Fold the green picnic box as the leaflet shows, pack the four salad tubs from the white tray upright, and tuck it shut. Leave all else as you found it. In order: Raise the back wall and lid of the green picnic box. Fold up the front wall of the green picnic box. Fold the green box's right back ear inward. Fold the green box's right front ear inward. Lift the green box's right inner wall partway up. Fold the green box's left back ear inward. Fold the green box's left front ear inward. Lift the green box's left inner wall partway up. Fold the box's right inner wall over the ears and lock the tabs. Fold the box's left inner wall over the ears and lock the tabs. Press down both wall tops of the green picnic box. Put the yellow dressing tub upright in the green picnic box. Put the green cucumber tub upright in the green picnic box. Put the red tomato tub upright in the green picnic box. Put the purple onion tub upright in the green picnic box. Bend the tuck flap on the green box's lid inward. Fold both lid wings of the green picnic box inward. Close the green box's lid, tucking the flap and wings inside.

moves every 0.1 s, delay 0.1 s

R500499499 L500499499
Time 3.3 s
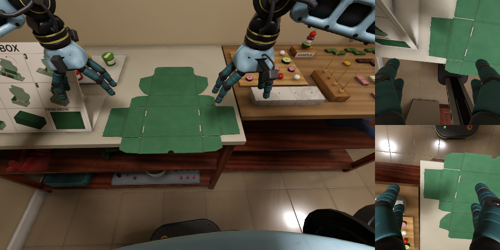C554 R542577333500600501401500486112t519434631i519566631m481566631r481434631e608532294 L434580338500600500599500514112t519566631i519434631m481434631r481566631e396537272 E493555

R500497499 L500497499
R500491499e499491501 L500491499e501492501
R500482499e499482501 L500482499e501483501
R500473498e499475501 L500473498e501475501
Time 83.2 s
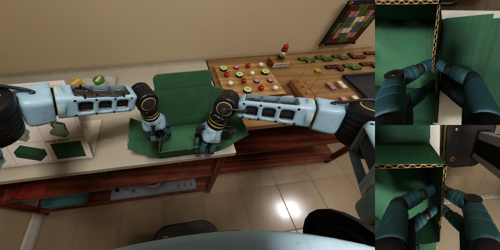C554 R519639321471594481515485402000t518492629i519504629m481507630r481495629e601569300 L478640336507600501401507485000t519502628i519488628m481493626r481507626e420554292 E493555

Lt500494497
Lt500491494
Lt500488491
Lt500483487
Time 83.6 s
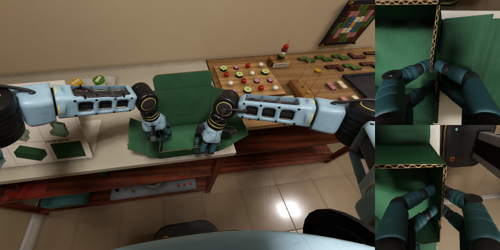C554 R519639321471594482515486402000t518492629i519504629m481507630r481495629e601569300 L478640336507600501401507485000t519500627i519486628m481493626r481507626e420554292 E493555

Lt500480484
R501509499t500511495i500482490m500481490r500518490 L500501500t500501502i500508499m500504500r500497501
R501508499t500501500i500499500m500499500r500499500 L500502500t500494497i500522491m500517492r500484493
R501507499t500498500i500502500m500502500r500498500 L500504500t500486492i500533482m500527483r500474484
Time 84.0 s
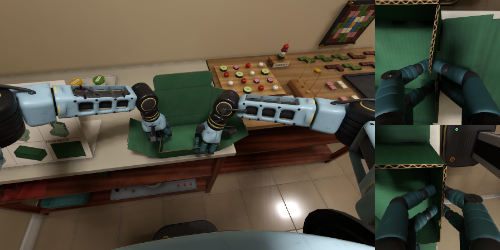C554 R519639322471594482515486402000t518492629i519505629m481507630r481494629e601569300 L478641336507600501401507485000t519499626i519485628m481493627r481508626e420554292 E493555

R501505499t500496500i500504500m500504500r500496500 L500506500t500483489i500530482r500474483
R502501499t500488501i500514500m500512500r500487501 L500506500t500483488i500528483
R502496500t500475502i500526501m500523500r500474501 L499506500
R503489502i500522501m500520500r500476501
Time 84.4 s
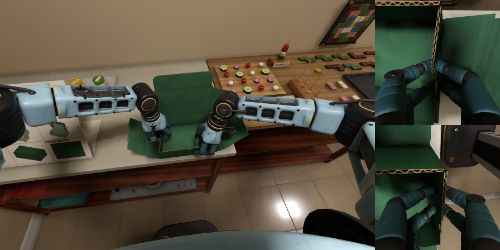C554 R519640321471594481515485402007t518486629i519510630m481512631r481489630e601570299 L478641336507600501401508485000t518501627i519488628m481494627r481506627e420554291 E493555

R505480504t500489501m500513500r500486501 Lt501484489
R509472506500501500500r500495500e508484499
R511467507499503500500
R514469508497510499500
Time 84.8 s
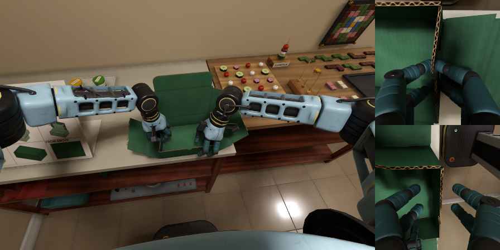C554 R521635322471594481515485402048t518467631i519531631m481531631r481468631e603567299 L478641336508600501401508485000t518501627i519488628m481494627r481506627e420554292 E493555

R515476507494518499500
R517482507491528498500
R520485507488536498500
R522486508487542497500
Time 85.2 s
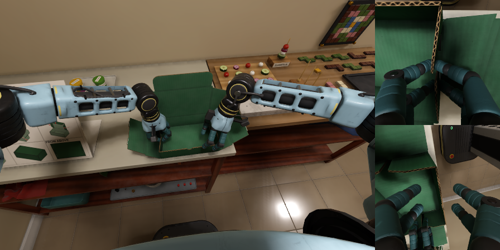C554 R526626325469593482497480402048t518467631i519532631m481532631r481468631e608563297 L478641336508600501401508485000t518501627i519488628m481494627r481506627e420554292 E493555

R523486507486545497500
R522486507486546497500
R522486507486546497500
R523485508486545498500
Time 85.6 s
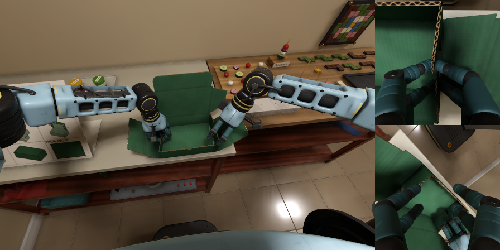C554 R533621328463592485449467420048t518467631i519532631m481532631r481468631e614560291 L478641336508600501401508485000t518501627i519488628m481494627r481506627e419554292 E493555

R523485508486545498500
R526488510487541498500
R531491514488534499500
R541497520491525501500
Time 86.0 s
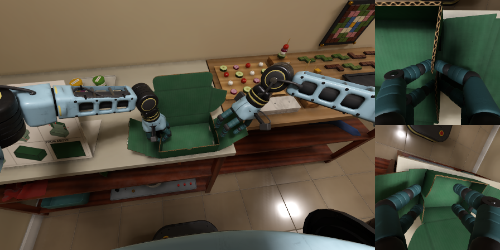C554 R541616331459591491417458463048t518467631i519532631m481532631r481468631e620558284 L478641336508600501401508485000t518501627i519488628m481494627r481506627e419554292 E493555

R552503527494516503500
R560509531497508504500
R564512534498503504500e502500496
R558518531499501504500e498503502
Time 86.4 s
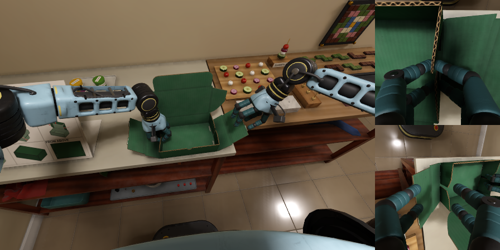C554 R558616339454589493412454487048t518467631i519532631m481532631r481468631e623557279 L478641336508600501401508485000t518501627i519488628m481494627r481506627e420554292 E493555

R545526524500500504500e495507507
R530537516500500504500e493511509
R516546508500500504500
R506545504500500503500
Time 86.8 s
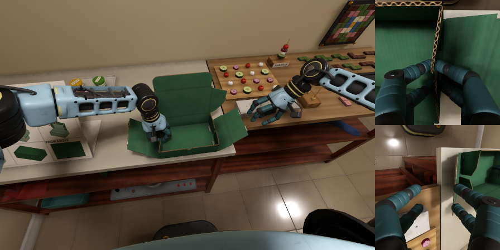C554 R574624348449586492415448488048t518467631i519532631m481532631r481468631e622559281 L478641336508600501401508485000t518501627i519488628m481494627r481506627e419554292 E493555

R501537501500500502500
R499524500501500501500
hold
hold
